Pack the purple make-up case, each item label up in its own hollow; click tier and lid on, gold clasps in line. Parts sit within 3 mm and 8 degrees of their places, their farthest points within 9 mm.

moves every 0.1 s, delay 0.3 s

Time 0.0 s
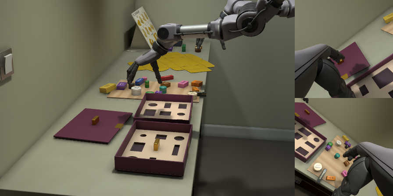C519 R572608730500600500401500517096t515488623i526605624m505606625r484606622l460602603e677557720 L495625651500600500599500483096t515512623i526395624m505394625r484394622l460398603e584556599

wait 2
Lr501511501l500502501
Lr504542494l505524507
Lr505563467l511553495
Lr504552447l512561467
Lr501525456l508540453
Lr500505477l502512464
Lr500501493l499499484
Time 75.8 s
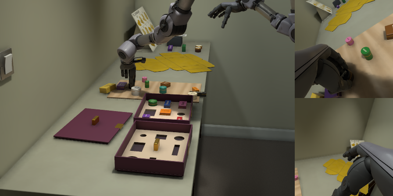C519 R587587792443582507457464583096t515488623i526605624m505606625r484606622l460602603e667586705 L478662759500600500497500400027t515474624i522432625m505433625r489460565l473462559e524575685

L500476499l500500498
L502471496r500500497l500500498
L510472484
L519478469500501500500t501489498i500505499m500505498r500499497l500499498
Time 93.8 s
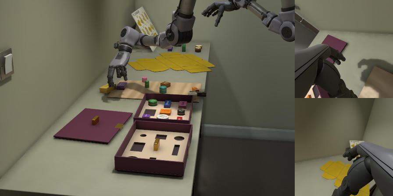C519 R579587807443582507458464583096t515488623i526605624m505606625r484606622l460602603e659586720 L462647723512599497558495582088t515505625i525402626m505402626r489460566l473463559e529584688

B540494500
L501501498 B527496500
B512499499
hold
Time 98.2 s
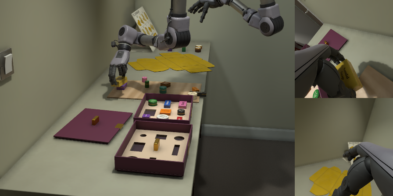C519 R565587836443582507458464583096t515488623i526605624m505606625r484606622l460602603e645586749 L465647724510599501544494589071t514496624i524410625m505410625r488458556l472461551e529589693

L530500455499492503500
L529500455499493503500
L529500457499493502500
L530500457499492502500
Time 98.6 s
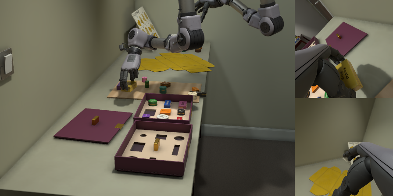C519 R565587836443582507458464583096t515488623i526605624m505606625r484606622l460602603e645586749 L478647705505600502534496594071t515496624i524410625m505410625r488458556l472461551e542587675

L528501457499493502500
L528504458499493501500
L525509463499494500500
L519515471500495500500
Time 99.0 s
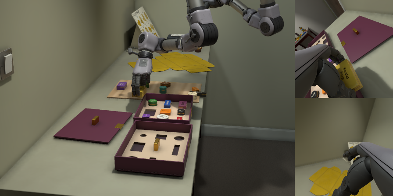C519 R565587836443582507458464583096t515488623i526605624m505606625r484606622l460602603e645586749 L490647686501600501524499597071t515496624i524410625m505410625r488458556l472461551e553580659

L511520484500497500500
L504523493
L500519500
L499514500
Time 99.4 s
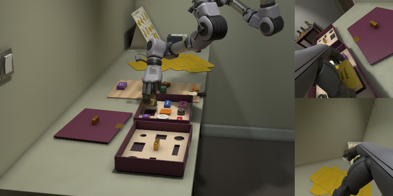C519 R565587836443582507458464583096t515488623i526605624m505606625r484606622l460602603e645586749 L499652672501600501516499599071t514496624i524410625m505410625r488458556l472461551e559572647

L500508500
L500504500
hold
L500500500
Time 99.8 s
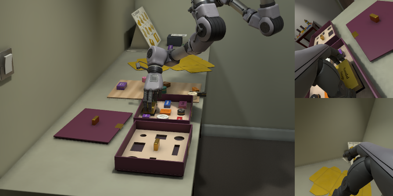C519 R565587836443582507458464583096t515488623i526605624m505606625r484606622l460602603e645586749 L500659671501600500516500599071t515496624i524410625m505410625r488458556l472461551e558573649

L500500500
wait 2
L500501500
L500502500500499500500
L500504501
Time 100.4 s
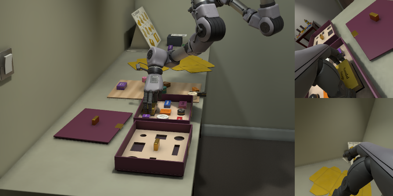C519 R565587836443582507458464583096t515488623i526605624m505606625r484606622l460602603e645586749 L500660671501600500516499599071t515496624i524410625m505410625r488458556l472461551e558573649

L500505501
L500505500
L500504499
hold
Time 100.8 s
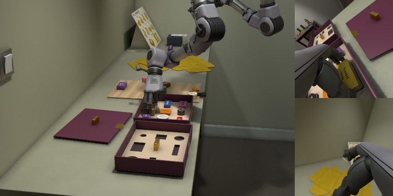C519 R565587836443582507458464583096t515488623i526605624m505606625r484606622l460602603e645586749 L500661671501600500515499599071t515496624i524410625m505410625r488458556l472461551e557574649

hold
L500500500
hold
Lt501490500i500505500m500505499r500499500l500499500
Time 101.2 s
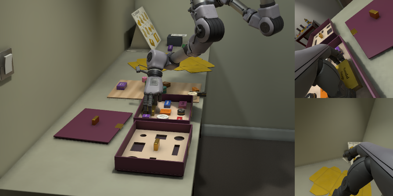C519 R565587836443582507458464583096t515488623i526605624m505606625r484606622l460602603e645586749 L500663671501600500515499599071t515496624i524410625m505410625r488458556l472461551e557574650

L500501500t500497500i500502500m500502500
Lt500501500i500499500m500499500r500501500l500501500
L500500501r500501500l500501500
L500499501i500499500m500499500
L500499500t500501500i500499500m500499500
Lt500503500i500497500m500497500
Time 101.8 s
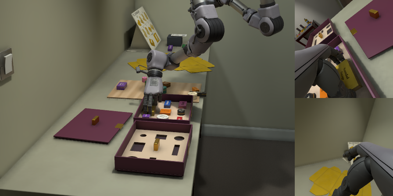C519 R565587836443582507458464583096t515488623i526605624m505606625r484606622l460602603e645586749 L500663671501600500515499599073t514498624i524410625m505409625r488457556l472460551e557574650

Lt500506500i501494500m500495500r500501503l500501502
Lt501504500i500495500r500501505l500501505
Lr500500507l500501506
L500498500r500501506l500500506
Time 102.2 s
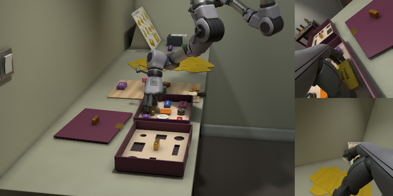C519 R565587836443582507458464583096t515488623i526605624m505606625r484606622l460602603e645586749 L500663671501600500515499599077t514499624i525408625m505408625r488458556l473461551e557574650

L500492500r500501505l500500504
L500484500500501500500t500499500i500501500m500501500r500501504
L499477502500503500500i500502500
L498473506500506500500t500499500
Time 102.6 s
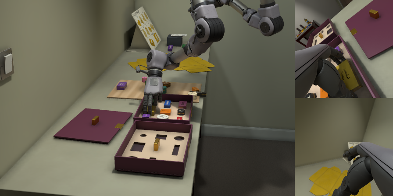C519 R565587836443582507458464583096t515488623i526605624m505606625r484606622l460602603e645586749 L500663671501600500515499599085t515503624i525403625m505403625r489459562l473462557e557574650

L496479512500511500500
L494488517500516500500
L492493519500519500500
L492496519500519500500
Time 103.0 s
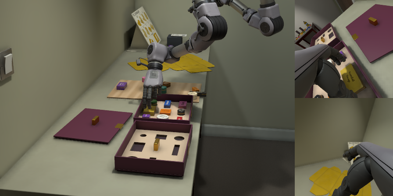C519 R565587836443582507458464583096t515488623i526605624m505606625r484606622l460602603e645586749 L499653672501600500520499598083t515502624i525405625m505404625r489460566l473462559e560572648

L492497519500519500500
L493499519501519500500
L493500519501519500500
L493500519500520501500
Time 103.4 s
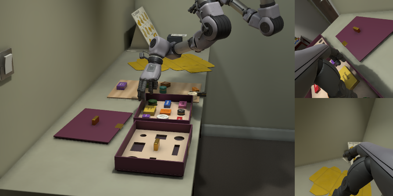C519 R565587836443582507458464583096t515488623i526605624m505606625r484606622l460602603e645586749 L496649680501600500544499590083t515502624i525405625m505404625r489460566l473462559e564572651

L493500520500520501500
L493500519500519500500
L492500518501519500500
L492500519501519500500
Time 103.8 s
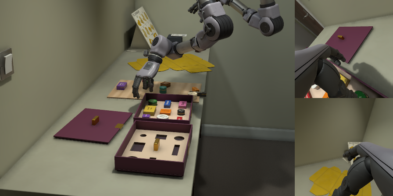C519 R565587836443582507458464583096t515488623i526605624m505606625r484606622l460602603e645586749 L493649688501600500568499573083t515502624i525405625m505404625r489460566l473462559e566572655

L493500519500519500500
L493500519500519500500
L492500519501519500500
L492500519501519500500
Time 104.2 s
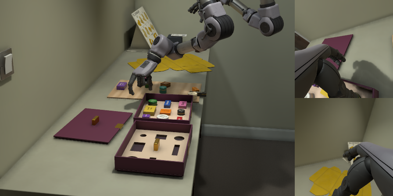C519 R565587836443582507458464583096t515488623i526605624m505606625r484606622l460602603e645586749 L490649696501600500586499551083t515502624i525405625m505404625r489460566l473462559e567573656

L492500519501520500500
L493500518501519500500
L493499518500519501500
L493500519500519501500
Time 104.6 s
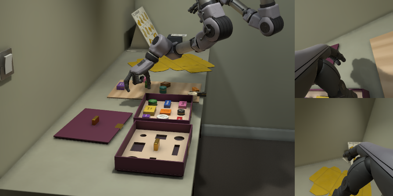C519 R565587836443582507458464583096t515488623i526605624m505606625r484606622l460602603e645586749 L487649705501600499597499524083t515502624i525405625m505404625r489460566l473462559e566574657

L492500519500519500500
L492500519501520500500
L492499519501519500500
L493500519500519500500
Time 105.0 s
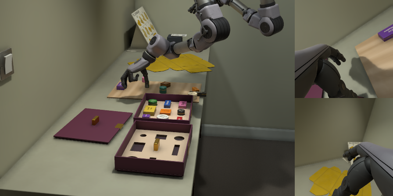C519 R565587836443582507458464583096t515488623i526605624m505606625r484606622l460602603e645586749 L484649713500600499600500496083t515502624i525405625m505404625r489460566l473462559e563575657

L492500520500519500500
L492500518500519500500
L492499518500519500500
L493499519500519499500
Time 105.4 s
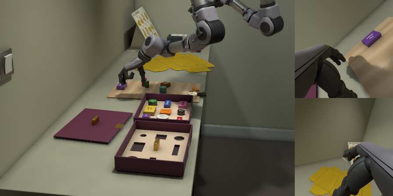C519 R565587836443582507458464583096t515488623i526605624m505606625r484606622l460602603e645586749 L481649721500600499594500467083t515502624i525405625m505404625r489460566l473462559e558577658

L493499520501520499500
L493500519501520500500
L492500518500519500500
L492500518500519500500
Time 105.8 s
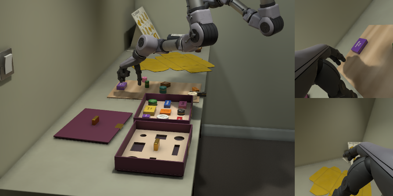C519 R565587836443582507458464583096t515488623i526605624m505606625r484606622l460602603e645586749 L477649729500600499581499442083t515502624i525405625m505404625r489460566l473462559e552580659

L492500519500519500500
L493500519500519500500
L493499519500520500500
L492499518500519500500
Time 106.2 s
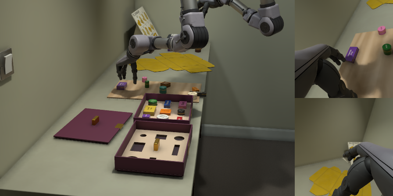C519 R565587836443582507458464583096t515488623i526605624m505606625r484606622l460602603e645586749 L474649738500600499561499421083t515502624i525405625m505404625r489460566l473462559e543583661

L492500519500519500500
L492501519500519499500
L492502519500519499500
L492502519501519500500
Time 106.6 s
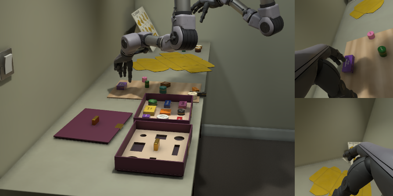C519 R565587836443582507458464583096t515488623i526605624m505606625r484606622l460602603e645586749 L471649746500600499536499407083t515502624i525405625m505404625r489460566l473462559e533585665

L493503518501518500500
L494505516500516500500
L494507513500514500500
L496507511500511500500
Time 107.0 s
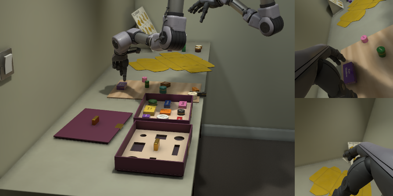C519 R565587836443582507458464583096t515488623i526605624m505606625r484606622l460602603e645586749 L468650754500600500508500400083t515502624i525405625m505404625r489460566l473462559e522587672

L497509507500508500500
L499510505500505500500
L500507502
hold
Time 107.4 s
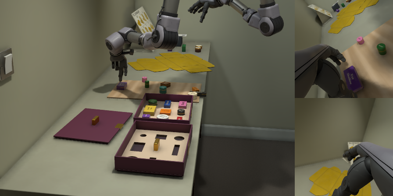C519 R565587836443582507458464583096t515488623i526605624m505606625r484606622l460602603e645586749 L466653760500600500487500401083t515502624i525405625m505404625r489460566l473462559e515587680

hold
hold
hold
hold
L499501499
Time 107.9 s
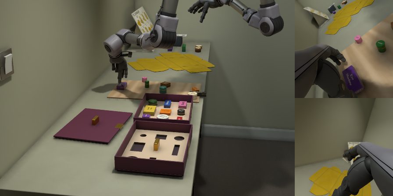C519 R565587836443582507458464583096t515488623i526605624m505606625r484606622l460602603e645586749 L465655761500600500482500402083t515502624i525405625m505404625r489460566l473462559e514587683

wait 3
L500505501500500499500
L501511501
L501513501
L500513501t500498500i500503500m500502500
